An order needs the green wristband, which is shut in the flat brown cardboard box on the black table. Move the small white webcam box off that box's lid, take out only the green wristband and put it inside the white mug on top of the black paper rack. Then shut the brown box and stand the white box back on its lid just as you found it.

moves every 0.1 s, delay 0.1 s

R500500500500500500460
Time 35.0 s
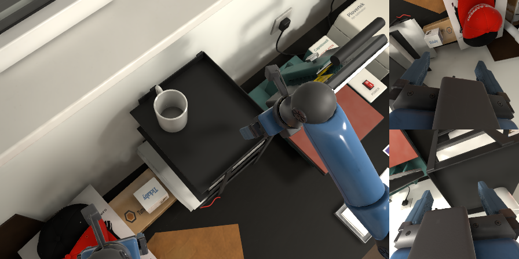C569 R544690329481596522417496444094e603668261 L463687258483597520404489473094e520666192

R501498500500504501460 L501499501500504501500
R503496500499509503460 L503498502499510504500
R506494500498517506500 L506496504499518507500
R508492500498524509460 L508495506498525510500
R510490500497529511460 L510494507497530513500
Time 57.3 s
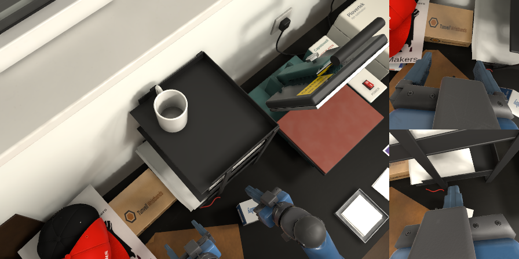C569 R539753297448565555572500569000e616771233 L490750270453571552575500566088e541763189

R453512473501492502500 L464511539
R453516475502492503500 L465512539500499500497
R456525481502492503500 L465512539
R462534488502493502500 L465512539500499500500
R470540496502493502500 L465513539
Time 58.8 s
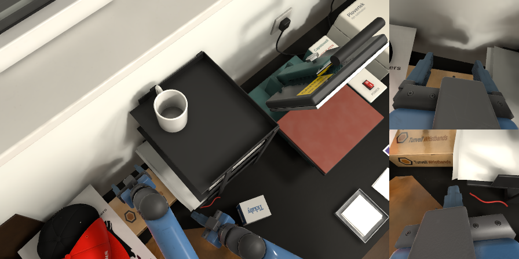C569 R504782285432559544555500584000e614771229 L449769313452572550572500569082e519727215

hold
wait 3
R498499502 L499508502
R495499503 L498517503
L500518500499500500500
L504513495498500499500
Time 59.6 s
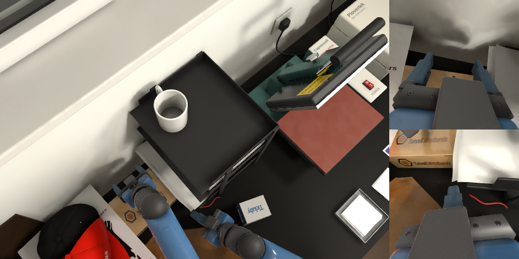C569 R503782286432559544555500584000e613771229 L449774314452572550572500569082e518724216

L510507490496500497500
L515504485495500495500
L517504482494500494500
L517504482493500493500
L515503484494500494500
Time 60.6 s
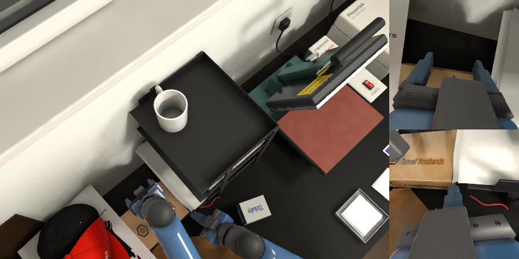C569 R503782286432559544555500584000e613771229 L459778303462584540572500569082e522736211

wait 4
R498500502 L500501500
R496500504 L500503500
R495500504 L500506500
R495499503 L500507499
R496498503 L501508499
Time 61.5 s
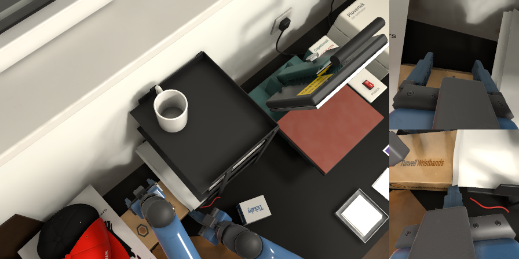C569 R502782287432559544555500584000e612770230 L459778303462583540572500569082e522736211

R497498503
R497498502 L502509499
R497497502
R496497502 L502510498
R496498503 L503510497
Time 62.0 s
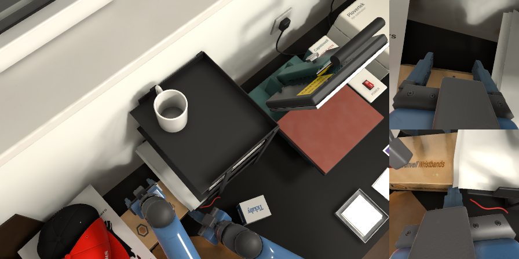C569 R501781287432559544555500584000e611770230 L459778303462583541572499569082e522736211

R495498504 L503511497
R494497505501500500500 L504511496
R493497505 L505512495
R493499505
R493498505 L506513496
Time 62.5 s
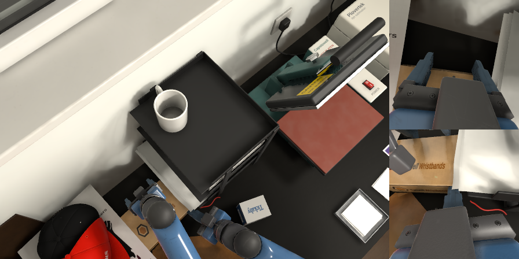C569 R501780287433560544555500584000e610770231 L459778303461582541571499570082e522737211

R493498505
R494498504
R496497502
R497496502 L505512496
R497496501 L504512497
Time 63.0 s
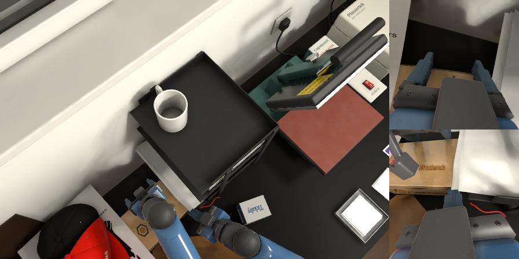C569 R500778288433559544555500584000e609769231 L459778303461582541571499570082e523737210

R497495501 L503510498
R497495502 L502507499497501499500
R498497502 L501506499
hold
hold
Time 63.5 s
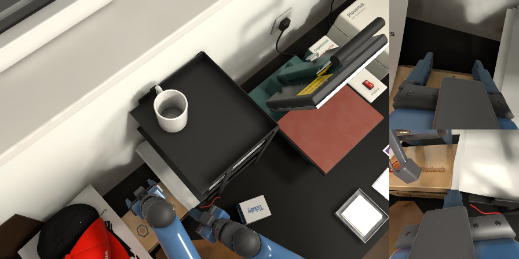C569 R500776288433559544555500584000e608769232 L459779303462583540572499570082e522736211

L500498500
R499499501 L500490500
R500495500501500502500 L501475499
R501490498502500504500 L502463497
R500488499503500504500 L505454495
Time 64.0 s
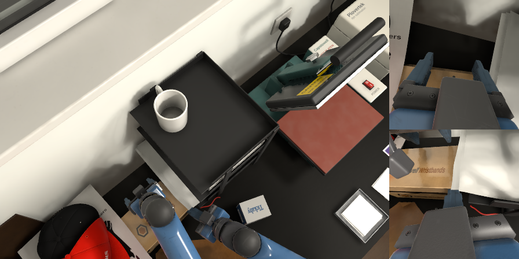C569 R500774288431556545555500584000e609769231 L460769302462584539572500569082e522735212

R499488501503500504500 L508452491501500501494
R498490502503500504500 L513460480503500502500
R498492502502500503500 L519474469504500504500
R499495501501500502500 L523488461505500506500
R499497500 L525498456506500506500
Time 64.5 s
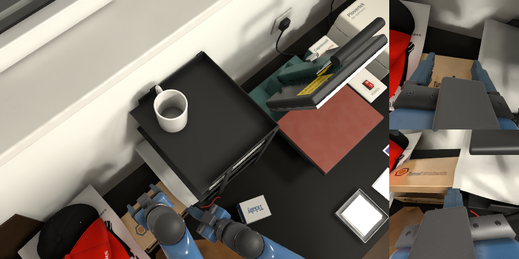C569 R499769289428550547555500584000e609769231 L468751290457579544572500569076e527747204

L526503454507500506500
L526504455507500507500
L526506455507500507500
L525508456507500507500
L521520463506500506500
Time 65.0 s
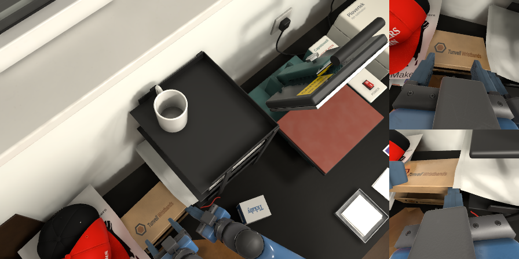C569 R499769289428550547555500584000e609769231 L481753267449567554573500569076e539764186

L514535474504500504500
L505546488502499502500
L497549501
L488536512
L482518519
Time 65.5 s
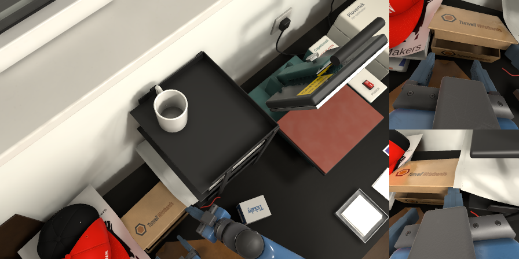C569 R499769289428550547555500584000e609769231 L483775261445562556572500569076e550774165

L481506524
R501500499 L483502526
R506497494 L486500527
R512494488 L489500527
R520487489 L490499522
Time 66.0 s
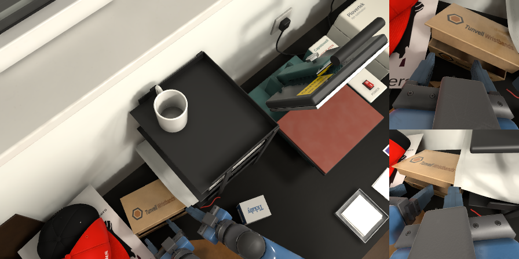C569 R501768286427550547555500584000e611770230 L474777275445562556572500569076e543769177

R526481493 L490499516
R523481497 L494499509
R516487500
R508492501
hold
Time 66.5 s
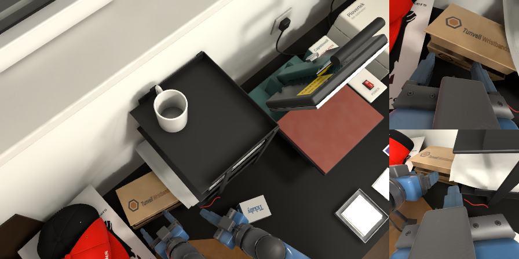C569 R511760284427550547555500584000e616772228 L472777279445562556572500569076e541767181

hold
hold
L505500495
L509499491500501500500
L511488492499505499500
L509475496498508498500
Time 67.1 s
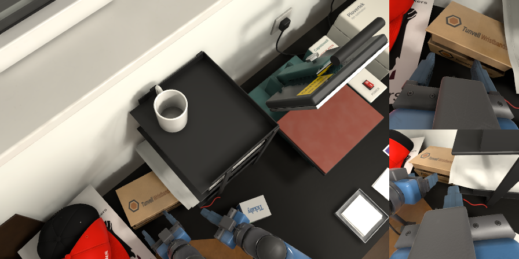C569 R511760285428550547555500584000e616772228 L474777277446562557572500569076e542768179

L503471505497509498500
L497474514496510497500
L491483521496509497500
L486493525496507498500
L486501524497506498500
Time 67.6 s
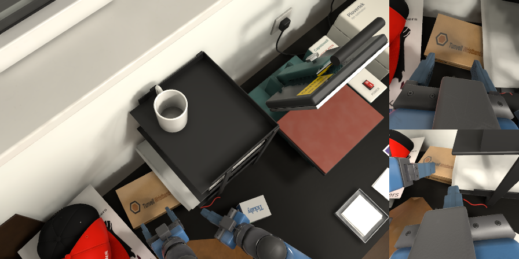C569 R511760285428550547555500584000e616772228 L473764283460568561584500555076e534761189

L489506519498506498500
L495514509
L500520499
L502521496
L501516497500500500500
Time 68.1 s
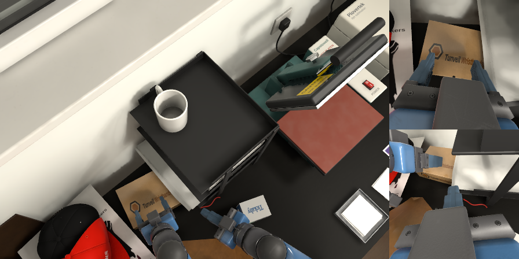C569 R511760285428550547555500584000e616772228 L470771289465571562587500549076e532759191

L501512499
L500508500
L501506499
hold
L500506500
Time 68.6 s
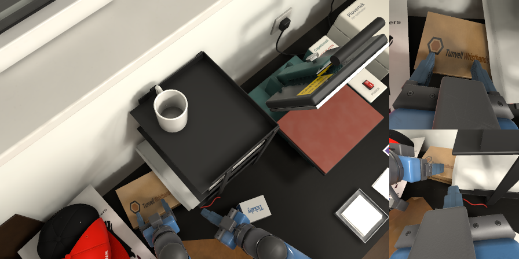C569 R511760284427550547555500584000e616772228 L470774289465570562587500549076e532760189

hold
hold
hold
L500506496499498499500
L500506493499495499500
